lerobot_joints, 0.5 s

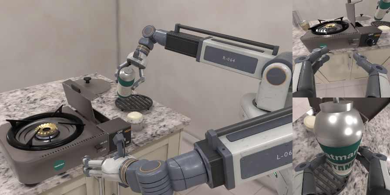R joints 34 95 137 39 -90 -26, 609 -359 1054, 39 49 -78, 92 -20 34, 57, tips 0 -37 145, 12 36 146, -12 38 146. L joints 18 76 11 73 -63 -13, 602 126 1010, 62 -70 -36, -77 -62 -13, 59, tips 0 39 146, 12 -38 146, -12 -38 147. Torso joints 689. Camera 440 711 1457, 7 -91 -40, -100 -8 2
{"right_j1.pos": 33.7, "right_j2.pos": 94.7, "right_j3.pos": 137.1, "right_j4.pos": 38.8, "right_j5.pos": -90.5, "right_j6.pos": -25.8, "right_grip.pos": 46, "right_thumb_x.pos": 0.0, "right_thumb_y.pos": -37.3, "right_thumb_z.pos": 144.8, "right_index_x.pos": 11.5, "right_index_y.pos": 36.1, "right_index_z.pos": 146.4, "right_middle_x.pos": -11.5, "right_middle_y.pos": 38.3, "right_middle_z.pos": 146.3, "left_j1.pos": 17.6, "left_j2.pos": 76.4, "left_j3.pos": 10.8, "left_j4.pos": 73.2, "left_j5.pos": -63.0, "left_j6.pos": -12.9, "left_grip.pos": 47, "left_thumb_x.pos": 0.0, "left_thumb_y.pos": 38.6, "left_thumb_z.pos": 145.6, "left_index_x.pos": 11.5, "left_index_y.pos": -37.9, "left_index_z.pos": 146.3, "left_middle_x.pos": -11.5, "left_middle_y.pos": -37.8, "left_middle_z.pos": 146.8, "t1.pos": 689.4}

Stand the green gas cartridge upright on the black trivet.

{"right_j1.pos": 42.7, "right_j2.pos": 91.1, "right_j3.pos": 157.3, "right_j4.pos": 52.2, "right_j5.pos": -95.6, "right_j6.pos": -16.7, "right_grip.pos": 34, "right_thumb_x.pos": 0.0, "right_thumb_y.pos": -0.7, "right_thumb_z.pos": 131.9, "right_index_x.pos": 11.5, "right_index_y.pos": 5.2, "right_index_z.pos": 137.5, "right_middle_x.pos": -11.5, "right_middle_y.pos": 7.4, "right_middle_z.pos": 138.3, "left_j1.pos": 17.6, "left_j2.pos": 76.4, "left_j3.pos": 10.6, "left_j4.pos": 73.2, "left_j5.pos": -63.0, "left_j6.pos": -12.9, "left_grip.pos": 47, "left_thumb_x.pos": 0.0, "left_thumb_y.pos": 38.2, "left_thumb_z.pos": 145.6, "left_index_x.pos": 11.5, "left_index_y.pos": -38.3, "left_index_z.pos": 146.4, "left_middle_x.pos": -11.5, "left_middle_y.pos": -38.2, "left_middle_z.pos": 146.8, "t1.pos": 689.5}
